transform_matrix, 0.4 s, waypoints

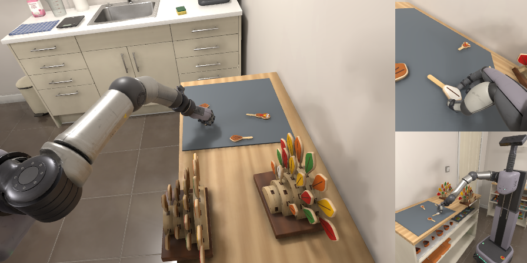R 655 -318 18, 34 1 -94, 2 -100 0, 15, tips 13 20 104, 13 57 105, 5 37 61, -9 34 54. Base. Camera -141 -539 712, 71 24 -67, 22 -97 -11
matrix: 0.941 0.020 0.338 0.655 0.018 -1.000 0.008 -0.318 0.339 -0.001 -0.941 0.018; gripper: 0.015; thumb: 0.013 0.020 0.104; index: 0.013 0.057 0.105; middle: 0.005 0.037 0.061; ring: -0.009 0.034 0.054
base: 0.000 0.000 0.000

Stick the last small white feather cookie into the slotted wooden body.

matrix: 0.941 0.020 0.338 0.655 0.019 -1.000 0.007 -0.318 0.338 0.000 -0.941 0.017; gripper: 0.000; thumb: 0.013 0.025 0.103; index: 0.013 0.053 0.104; middle: 0.005 0.037 0.056; ring: -0.009 0.035 0.050
